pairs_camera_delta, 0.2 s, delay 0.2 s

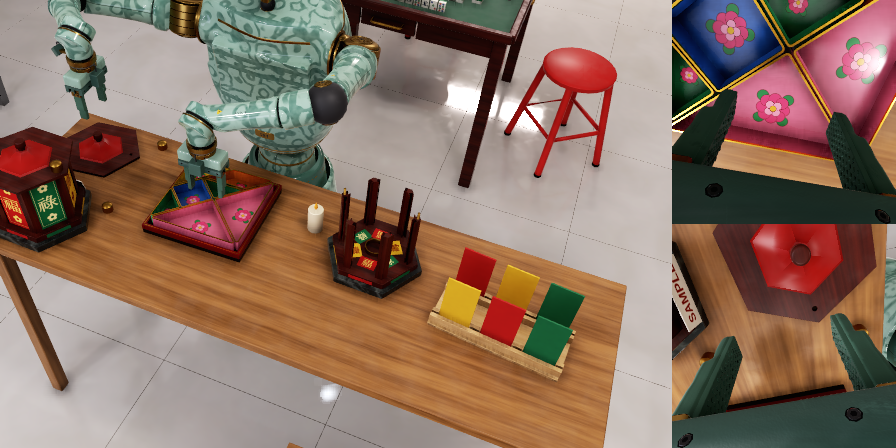R -622 -305 1804, -5 67 74, 34 -68 64, 70. L -317 -89 1723, -6 68 73, 94 28 -19, 70. Base. Camera 1335, 5 -68 -73

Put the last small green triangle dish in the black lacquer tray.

R: position x=+0 y=+0 z=+0 rotation rx=+0.0 ry=-0.1 rz=+0.1 | L: position x=+97 y=-6 z=-27 rotation rx=+0.4 ry=+0.5 rz=-0.4 | base forward=+0 left=+0 turn_left=+0.0
